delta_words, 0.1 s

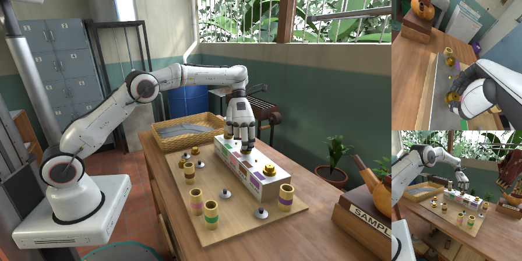R 180 433 773, 2 100 -1, -9 0 -100, 22, tips 20 44 176, 34 86 178, 8 88 177, -15 61 79, -31 59 72. Base. Camera 568, -3 42 91, 100 7 0

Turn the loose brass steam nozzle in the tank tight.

R left 1 up 1 cw 5 tipleft 1 close 15t501514496i499493498m501495498r500500500l501500501 B500500500
